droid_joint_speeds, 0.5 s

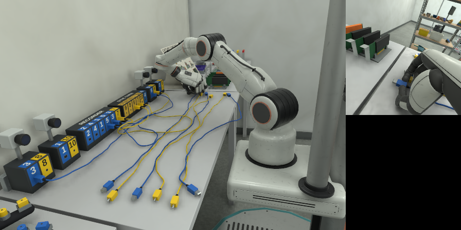R joints 38 53 57 -81 115 113, 470 -557 0, -8 -38 -92, -99 -7 11, 2, tips 24 49 154, 26 82 157, 9 62 95, -14 57 85, -30 57 76. Torso joints 344. Base. Camera 86 826 429, 35 -87 -36, -94 -34 -8

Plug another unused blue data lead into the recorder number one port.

[-0.06, -0.15, 0.04, -0.06, 0.05, -0.14, 1.00, 0.001, 0.005, -0.003, 0.001, -0.004, 0.000, 0.000, 0.003, -0.007, -0.001, 0.002, -0.005, -0.002, 0.003, -0.006, 0.000, 0.000, 0.000, 0.000]
